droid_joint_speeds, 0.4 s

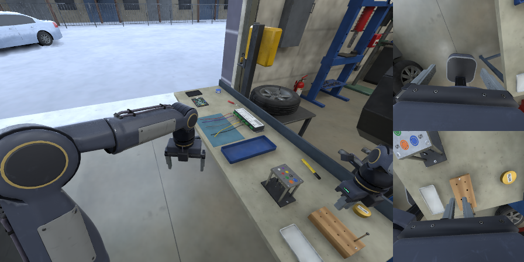R joints 33 10 1 95 -19 65 -39, 366 -466 156, 0 1 -100, 24 -97 -1, 18. L joints -25 25 3 91 -19 75 34, 438 80 216, 0 0 -100, 0 -100 0, 110. Torso joints 479. Base. Camera 58 6 685, 78 7 -62, 9 -100 0

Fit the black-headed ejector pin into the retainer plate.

[0.36, -0.04, -0.21, 0.03, 0.15, -0.15, -0.60, 0.84, 0.00, 0.00, 0.00, 0.00, 0.00, 0.00, 0.00, 0.00, 0.000, 0.000, 0.000, 0.000]
